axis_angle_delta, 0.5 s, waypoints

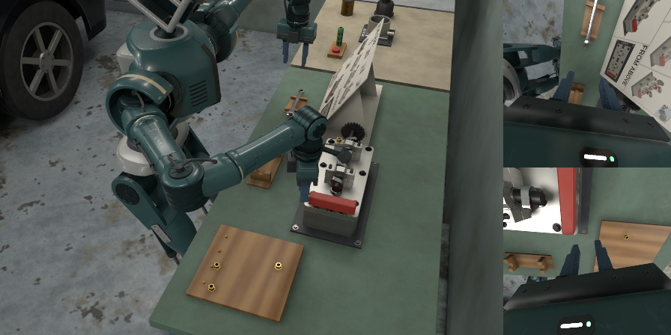R 466 -217 995, 1 1 -100, 30 -95 -1, 28. L 314 254 1082, -1 0 -100, 100 0 -1, 47. Base. Camera 616 -1061 1823, -24 71 -66, 95 32 0

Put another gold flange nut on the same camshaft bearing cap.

right position: -1.6 -11.1 -8.5; rotation: -0.01 0.01 1.00 44.6
left position: -0.1 0.0 0.0; rotation: 0.81 0.58 -0.02 0.5
base: 0.0 0.0 0.0
